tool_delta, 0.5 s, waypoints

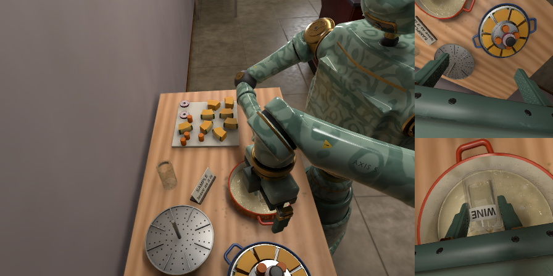R 146 812 457, -1 81 -59, -100 -2 0, 46. L 82 474 247, 0 100 0, 30 0 -96, 110. Base. Camera 867, -5 75 67, 100 7 0

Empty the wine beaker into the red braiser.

R496500495500536500493 L500500500 B500500500
